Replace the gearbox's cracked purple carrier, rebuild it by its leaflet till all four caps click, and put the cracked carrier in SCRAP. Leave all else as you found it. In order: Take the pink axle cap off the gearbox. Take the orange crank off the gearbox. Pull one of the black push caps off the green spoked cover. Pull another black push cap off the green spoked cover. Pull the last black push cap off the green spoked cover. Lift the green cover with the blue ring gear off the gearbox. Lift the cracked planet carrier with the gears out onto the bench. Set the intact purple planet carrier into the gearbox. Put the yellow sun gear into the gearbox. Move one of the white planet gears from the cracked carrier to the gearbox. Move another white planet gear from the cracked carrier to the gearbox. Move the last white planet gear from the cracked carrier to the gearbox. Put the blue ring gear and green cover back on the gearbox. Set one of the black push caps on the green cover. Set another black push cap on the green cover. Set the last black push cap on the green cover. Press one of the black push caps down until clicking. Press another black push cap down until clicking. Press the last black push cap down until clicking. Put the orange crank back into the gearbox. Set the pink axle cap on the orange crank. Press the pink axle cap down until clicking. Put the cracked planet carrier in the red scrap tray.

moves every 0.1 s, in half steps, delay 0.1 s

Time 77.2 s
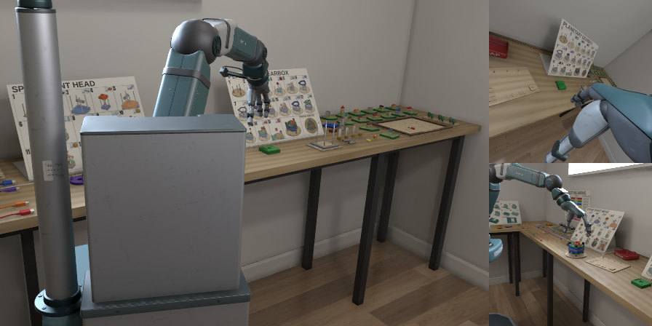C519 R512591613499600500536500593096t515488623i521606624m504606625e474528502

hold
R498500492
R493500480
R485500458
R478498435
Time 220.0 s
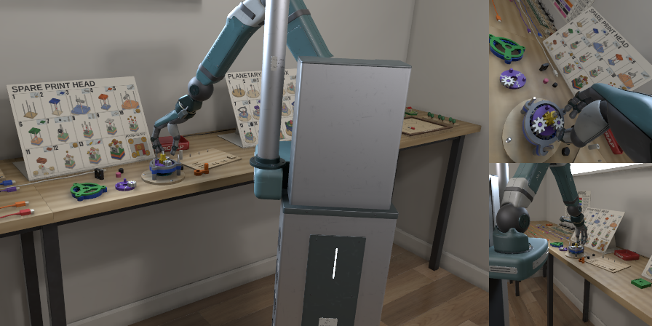C519 R442617615500600500410500544034t516524624i524576625m506569625e524499578

R473470460500490500500i500494500
R461490443500486500500i500493499
R452502429500482500500
R447508419500480500500
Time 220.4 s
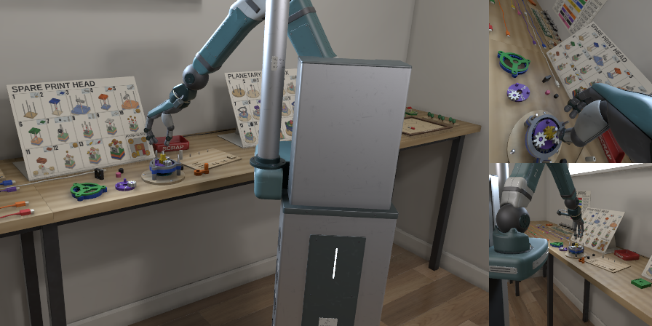C519 R436612606500600500407500536031t515524624i524570625m506569625e522499574

R445518418500482500500
R448532420499482502500
R457548432500486500500
R467558448500490500500
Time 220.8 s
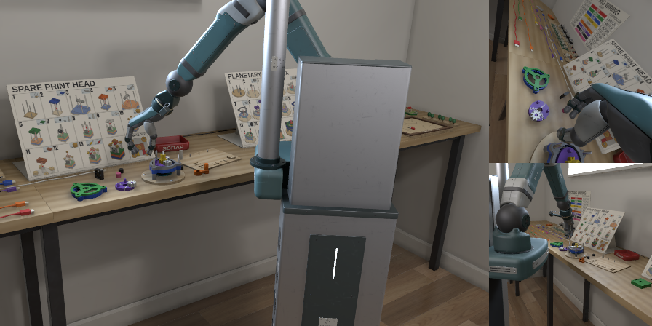C519 R425618589500600500403500523030t515524624i524569625m506569625e513504571

R479554465499494502500
R491540480
R499522492500498500500
R500510497
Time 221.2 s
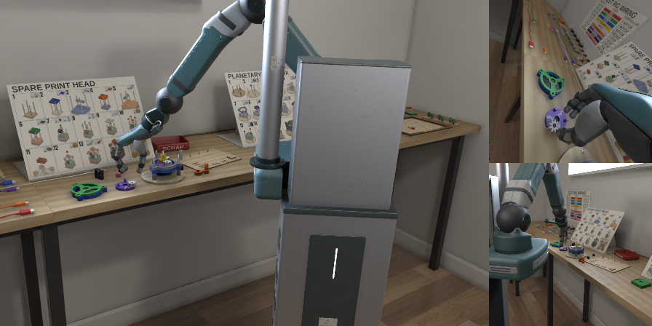C519 R421627583500600500402500519030t515524624i524569625m506569625e507509571

hold
hold
hold
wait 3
R501506496
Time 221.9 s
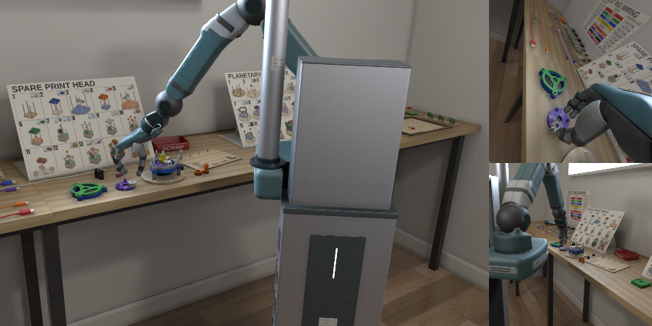C519 R421628583500600500402500519030t515524624i524569625m506569625e506509571

R501514493
R499526489500498500500
R498534486
R500530490500498500500
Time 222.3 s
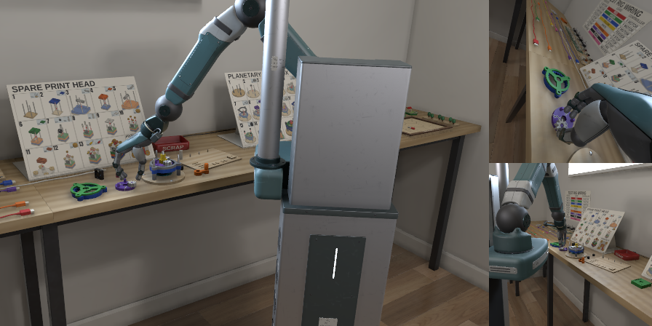C519 R421633581500600500402500518030t515524624i524569625m506569625e503511570

R500522497
hold
hold
hold
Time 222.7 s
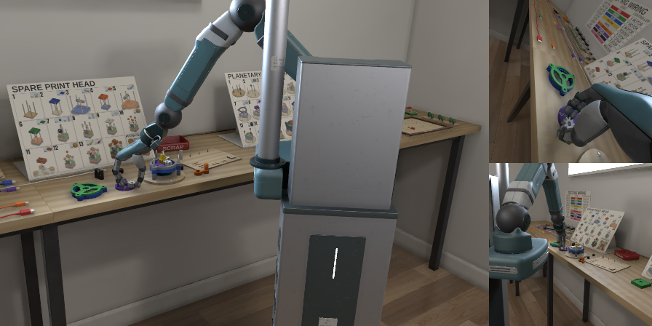C519 R420636581500600500402500517030t515524624i524569625m506569625e502513570

Rt500504500i500495500m500495500
Rt500509500i500491500
Ri500496500m500495500
Rt500503500i500496500m500495500
Rt500499500i499501500m500499500
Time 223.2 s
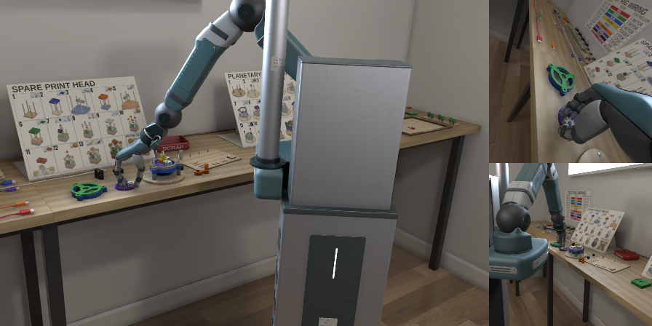C519 R421636581500600500402500517019t515531624i524563625m506565625e502513570

Rt500503499i499498500m500497499
Rt501507498i499498499m500497498
hold
Ri500497499m500496498
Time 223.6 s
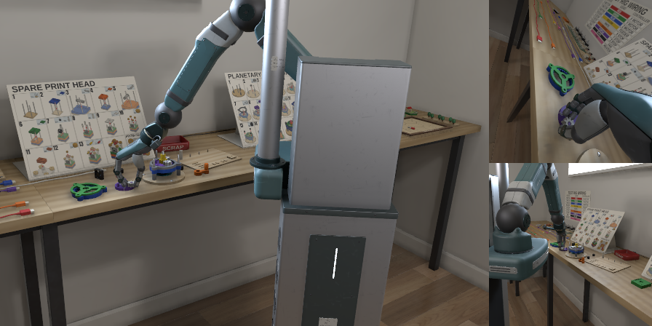C519 R421636581500600500402500517017t515531624i523561625m507564625e502513570

Rt500505499
hold
hold
R501496498
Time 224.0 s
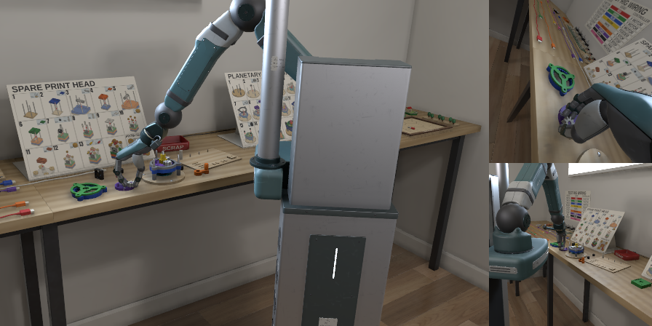C519 R421636581500600500402500517016t516531624i523559624m507564625e502513570

R501490498
R500486500
R502482501
R502474501
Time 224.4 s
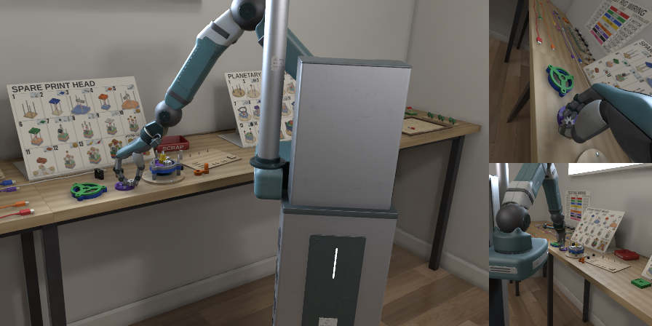C519 R421634581500600500402500517016t516531624i523559624m507564625e503511570

R503462502
R512446514500504500500
R523434529500506500500
R535430543500510500500
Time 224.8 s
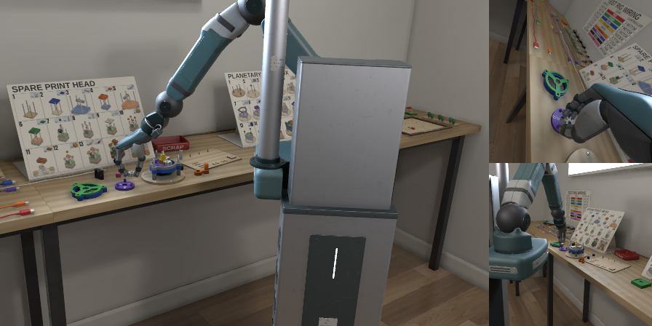C519 R422625583500600500402500519016t516531624i523559624m507564625e511505570

R543436555500514500500
R552454570500516500500
R559472577501518498500
R560484581501520498500
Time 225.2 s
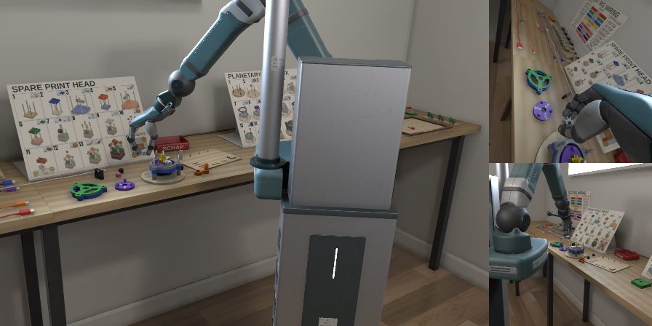C519 R432613595500600500404500529016t516531624i523559624m507564625e522499572

R559492580500520500500t499505499
R552498570500518500500
R542504556501514498500
R527514537501508498500
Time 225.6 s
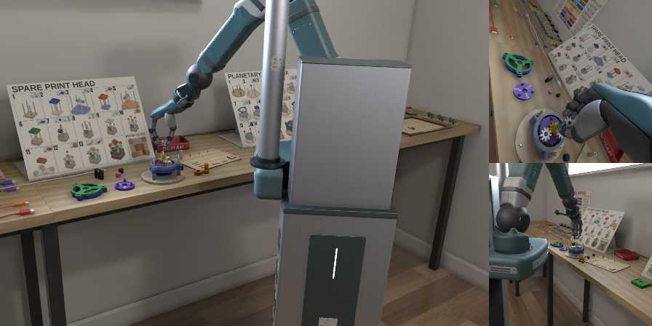C519 R443611609499600500409500542016t515531624i523559624m507564625e528497575

R513522518500504500500
R505516507500502500500
hold
hold
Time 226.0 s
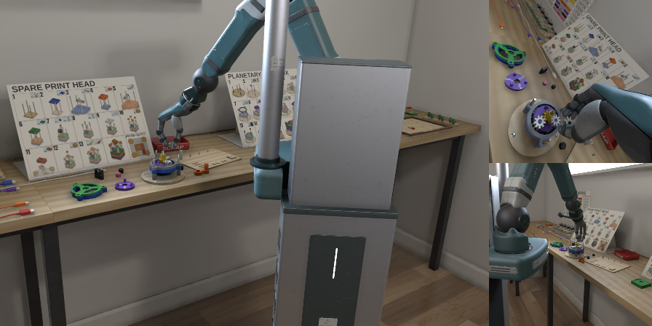C519 R446615613500600500411500545016t515531624i523559624m507564625e527497577

hold
hold
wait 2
R498490499
R495482496500498500500
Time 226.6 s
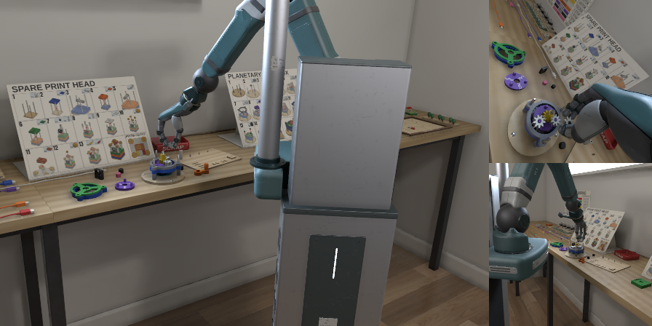C519 R446615613500600500411500545016t515531624i523559624m507564625e527497577

R481480485501492498500
R464484474501488498500
R452496464503484500500
R449506462503482500500
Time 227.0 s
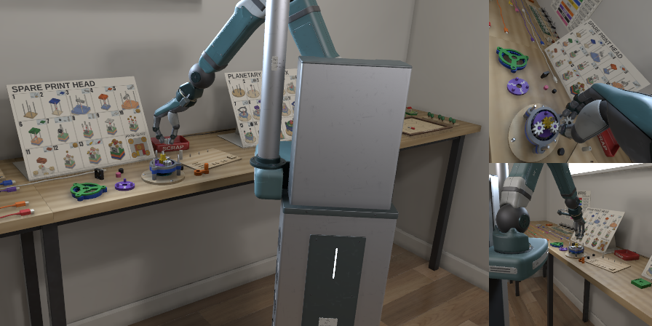C519 R440611609501600501408500539016t515531624i523559624m507564625e526498575

R462526470503486500500
R479544481
R492546491500498500500
R500536497
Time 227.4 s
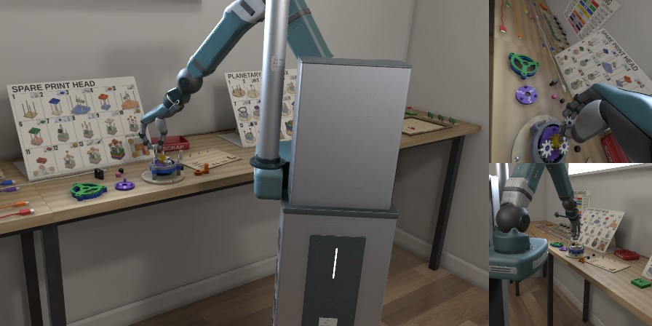C519 R434617604501600503405500532016t515531624i523559624m507564625e518502576

R503526500
R503520500
R502512501
R503508500
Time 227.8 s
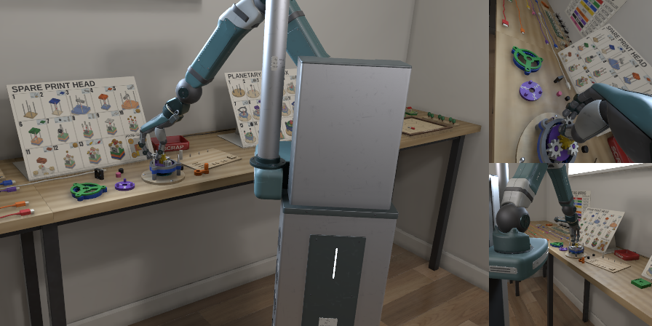C519 R434623604501600503405500531016t515531624i523559624m507564625e516503577

R501506498
R500506500
hold
R502502501499502502500
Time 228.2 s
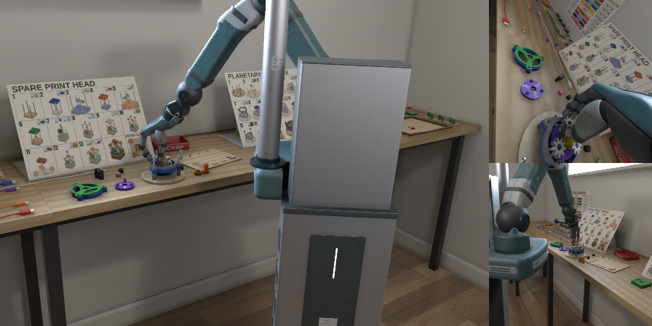C519 R434624604501600503405500531016t515531624i523559624m507564625e515504577

R502504501499504502500
R502506501497504500500
R500506500497504500500
R500504500497504500500
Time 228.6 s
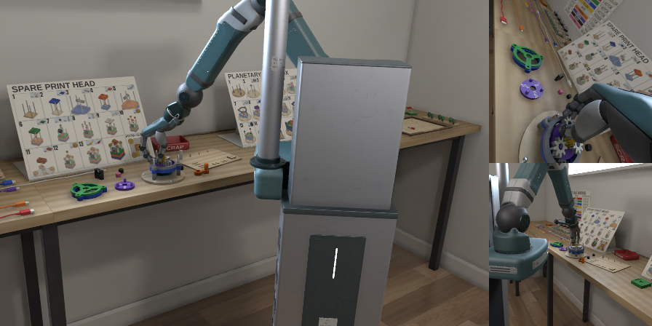C519 R434625604501600501406500534016t515531624i523559624m507564625e515504578

R502504501
R502504501499502502500
R500502500
hold
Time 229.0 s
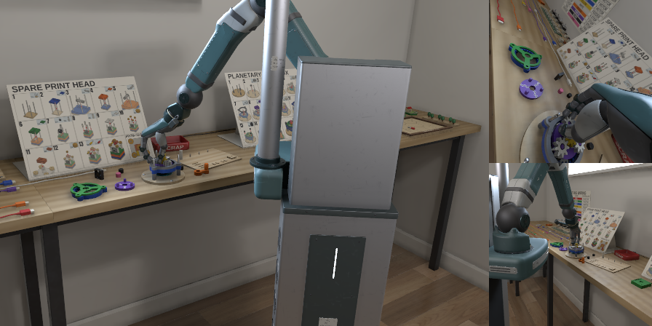C519 R434626604500600500407500536016t515531624i523559624m507564625e514505578

hold
hold
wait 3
R501500498
hold
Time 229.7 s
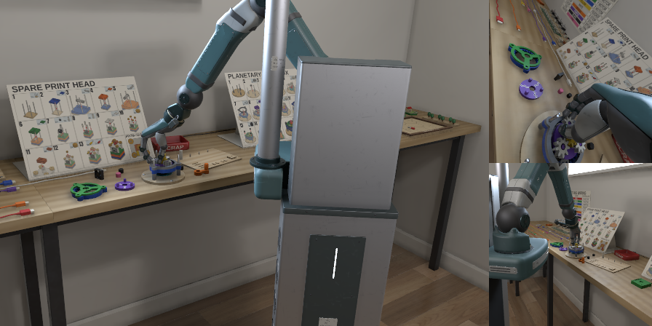C519 R434626604500600500407500536016t515531624i523559624m507564625e514505578

R501500498
hold
hold
Rt499505498
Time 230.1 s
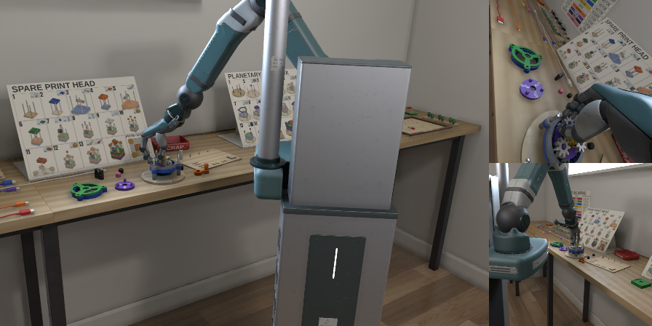C519 R434626604500600500407500536016t515531624i523559624m507564625e514505578

Rt499503499m500498499
Rt500499500i500501500m500501500
Rt500497500i500503500m500502500
Rt500496500i500504500m500504500
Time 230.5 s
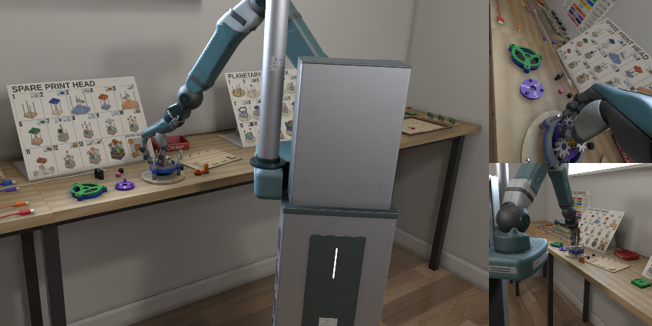C519 R434626604500600500407500536017t515531624i523560624m507565625e514505578

hold
Ri500502500
hold
hold
hold
